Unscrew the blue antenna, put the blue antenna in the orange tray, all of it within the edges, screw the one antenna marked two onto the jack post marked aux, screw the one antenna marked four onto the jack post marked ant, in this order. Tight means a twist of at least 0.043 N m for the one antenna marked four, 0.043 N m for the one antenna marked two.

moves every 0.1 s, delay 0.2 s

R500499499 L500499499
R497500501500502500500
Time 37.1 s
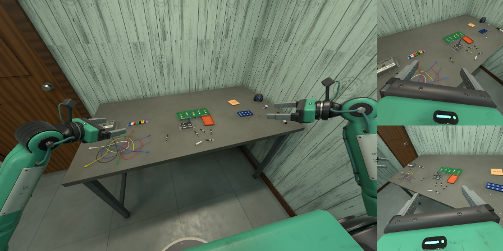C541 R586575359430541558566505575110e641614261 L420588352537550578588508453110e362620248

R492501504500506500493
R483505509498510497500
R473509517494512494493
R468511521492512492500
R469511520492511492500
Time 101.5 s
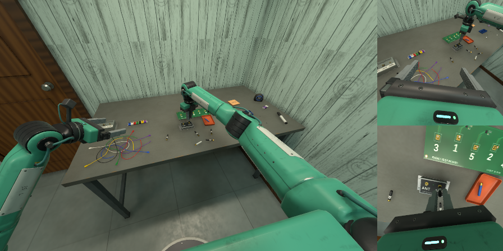C541 R501632420501600500564499576014e553580342 L420588352537550578588508453110e363620247

R501498499500445500500
R501498498500445500500
R501499498500444500500e496499500
R501500499500444501500
R500500499500445501500
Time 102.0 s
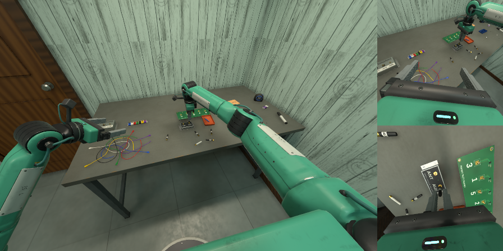C541 R501632420500600500477500597014e554578343 L420588352537550578588508453110e363620247

R501498499500445500500
R501498498500445500500
R501499498500445500500
R501499499500459500500
R501499499500481500500
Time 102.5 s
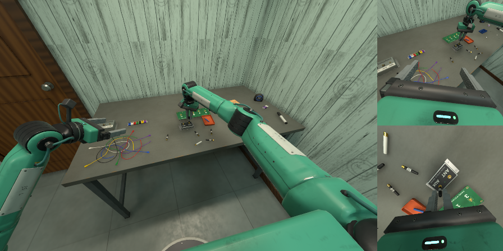C541 R500632420500600500402500519014e554577343 L420588352537550578588508453110e363620247

hold
R501499498
R501499498500501500493
hold
R502499499
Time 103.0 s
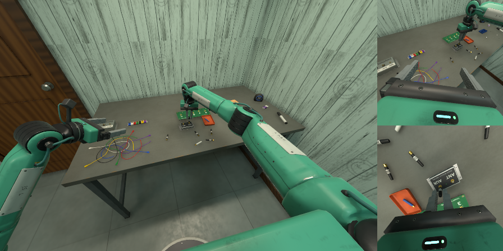C541 R500632420500600500400500502008e554576343 L420588352537550578588508453110e363620247

hold
R502499499500500500497
R502499499500514500500
R502499499501537500500
R502499499501551500500e496506499
R502499499500555500500
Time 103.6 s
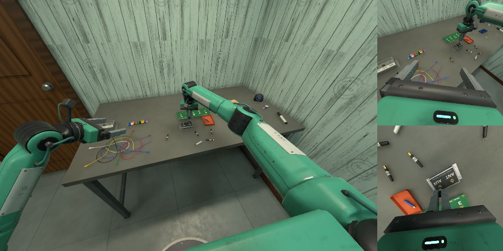C541 R500632420500600499401500510007e554576343 L420588352537550578588508453110e363620248

R502499499500556500500
R502499499500556500500
R502499499500555500500
R502499499500555500500
R502499499500555500500
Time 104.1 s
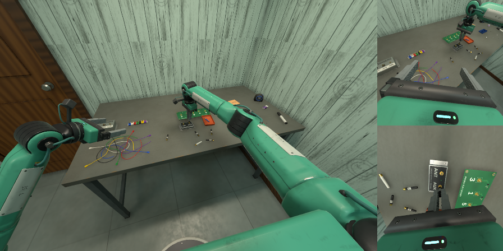C541 R500632420500600500465500594007e553579343 L420588352537550578588508453110e363620247

R502499498500555500500
R502499498500556500500e494505499
R502499498500556499500
R502499498500555499500
R502499498500555500500
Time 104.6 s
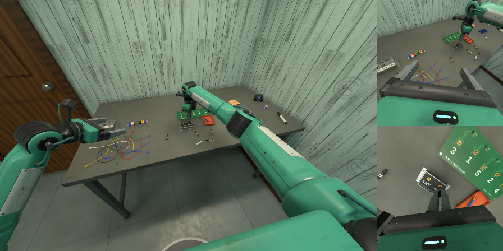C541 R500632420500600500564500577007e552581342 L420588352537550578588508453110e363620247

R502499498500555500500
R502499498500555500500
R502499498500556500500
R502499498500556499500e491504498
R502499498500555499500
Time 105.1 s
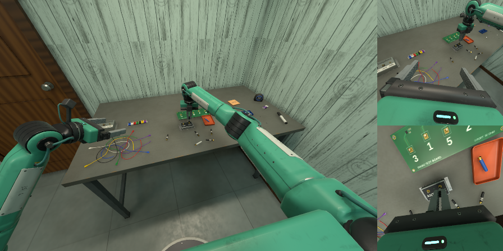C541 R500632420500600500600500495007e552582342 L420588352537550578588508453110e363620247

R502499498500555500500
R502500498500555500500
R502500498499555500500
R502500498499555500500
R502500498500556500500
